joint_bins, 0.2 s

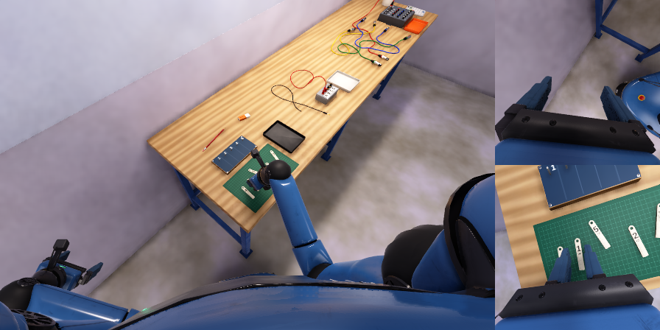R joints -8 -2 106 11 -79 157, 508 -115 40, 40 24 -88, 52 -86 0, 28. L joints 63 -12 122 23 -92 90, 308 472 74, 48 7 -88, -44 -84 -31, 94. Torso joints 715. Base. Head -11 57. Camera 99 -13 806, 53 -10 -84, -19 -98 0

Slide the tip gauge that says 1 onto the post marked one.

128 128 128 128 128 128 75 128 128 128 128 128 128 255 128 128 128 128 128 128
